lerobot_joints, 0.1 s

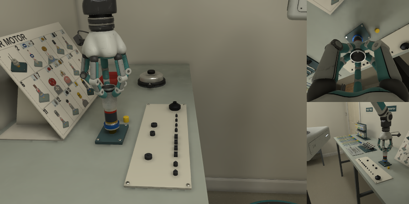R joints -38 54 83 0 43 -165, 547 379 984, 0 0 -100, -92 -38 0, 32, tips 0 -24 146, 23 -8 146, 14 20 146, -14 20 146, -23 -7 145. Torso joints 861. Camera 161 889 1212, 42 -82 -39, -90 -44 -3
{"j1.pos": -37.7, "j2.pos": 54.0, "j3.pos": 82.7, "j4.pos": 0.4, "j5.pos": 43.2, "j6.pos": -165.2, "grip.pos": 21, "thumb_x.pos": 0.0, "thumb_y.pos": -24.4, "thumb_z.pos": 145.7, "index_x.pos": 23.2, "index_y.pos": -7.9, "index_z.pos": 145.6, "middle_x.pos": 14.2, "middle_y.pos": 19.7, "middle_z.pos": 145.6, "ring_x.pos": -14.0, "ring_y.pos": 19.5, "ring_z.pos": 145.8, "little_x.pos": -23.0, "little_y.pos": -7.5, "little_z.pos": 145.4, "t1.pos": 861.3}

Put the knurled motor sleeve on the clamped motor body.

{"j1.pos": -37.7, "j2.pos": 54.6, "j3.pos": 82.4, "j4.pos": 0.4, "j5.pos": 42.8, "j6.pos": -165.2, "grip.pos": 11, "thumb_x.pos": 0.0, "thumb_y.pos": -12.7, "thumb_z.pos": 139.9, "index_x.pos": 8.2, "index_y.pos": -3.5, "index_z.pos": 138.4, "middle_x.pos": 4.3, "middle_y.pos": 5.8, "middle_z.pos": 137.2, "ring_x.pos": -4.1, "ring_y.pos": 5.4, "ring_z.pos": 137.7, "little_x.pos": -8.2, "little_y.pos": -2.6, "little_z.pos": 137.5, "t1.pos": 861.3}
